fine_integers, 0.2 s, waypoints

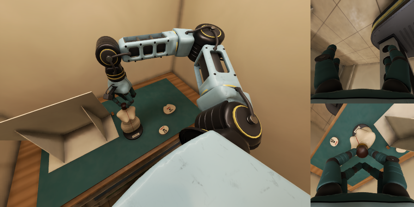R 415 -179 1122, 0 0 -100, 85 53 0, 18, tips 19 -17 130, 19 17 131, -19 5 126, -19 -6 126. L -79 289 505, -42 -12 -90, 62 -76 -19, 112, tips 19 66 131, 19 -66 131, -19 -66 131, -19 66 131. Base. Head -46 50. Camera 105 -55 1479, 44 -46 -77, -72 -70 0
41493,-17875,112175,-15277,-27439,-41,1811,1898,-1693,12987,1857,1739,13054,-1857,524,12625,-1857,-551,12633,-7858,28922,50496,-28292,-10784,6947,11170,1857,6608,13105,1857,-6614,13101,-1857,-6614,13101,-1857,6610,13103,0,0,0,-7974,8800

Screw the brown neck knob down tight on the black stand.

40351,-18178,112212,-23007,-21374,-34,367,1897,162,12211,1857,-1051,11660,-1857,-947,11809,-1857,927,11817,-7859,28937,50488,-28294,-10782,6958,11170,1857,6608,13105,1857,-6616,13100,-1857,-6615,13100,-1857,6610,13103,2,1,3,-7972,8800
